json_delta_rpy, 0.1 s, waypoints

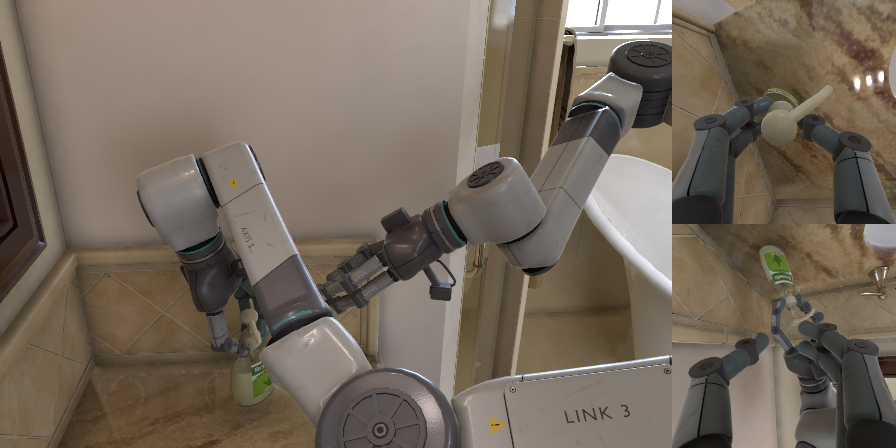R 563 228 224, 70 43 -56, -51 86 2, 29, tips 0 -24 145, 12 22 146, -12 22 146. L 654 302 141, -7 -30 -95, -40 88 -25, 17, tips 0 16 144, 12 -19 146, -12 -17 146. Camera 115 732 619, 60 -68 -42, -75 -66 -1

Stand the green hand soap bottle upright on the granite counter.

{"right": {"position": {"x": -0.2, "y": -0.3, "z": 0.0}, "rotation": {"roll": -0.3, "pitch": 0.5, "yaw": -0.2}, "grip": 0.24, "thumb": {"thumb_x": 0.0, "thumb_y": -0.3, "thumb_z": 0.1}, "index": {"index_x": 0.0, "index_y": 0.1, "index_z": -0.2}, "middle": {"middle_x": 0.0, "middle_y": 0.1, "middle_z": -0.2}}, "left": {"position": {"x": 3.5, "y": -3.6, "z": 3.9}, "rotation": {"roll": 4.1, "pitch": 10.1, "yaw": 8.0}, "grip": 0.02, "thumb": {"thumb_x": 0.0, "thumb_y": -24.6, "thumb_z": -12.0}, "index": {"index_x": 0.0, "index_y": 21.1, "index_z": -8.3}, "middle": {"middle_x": 0.0, "middle_y": 18.5, "middle_z": -7.9}}}
